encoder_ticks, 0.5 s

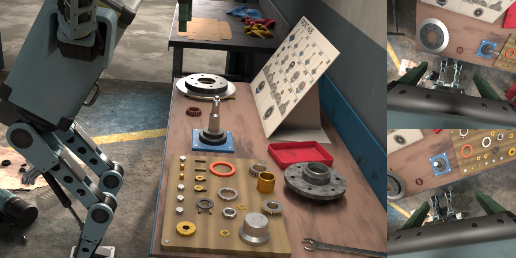R joints 22 135 41 113 -38 92 -129, 356 -266 372, 3 1 -100, -11 -99 -1, 110. L joints 160 20 -89 85 -51 107 -109, 426 73 407, 0 0 -100, 0 -100 0, 110. Torso joints 381. Base. Camera 346 -1474 654, 4 89 -45, 100 -1 7
2298,3588,2517,3337,1613,3092,585,110,3871,2277,1038,3013,1463,3269,810,110,381,0,0,2048

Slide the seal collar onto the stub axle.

2414,3545,2375,3324,1558,3078,735,110,3871,2277,1038,3012,1463,3269,810,110,380,0,0,2048
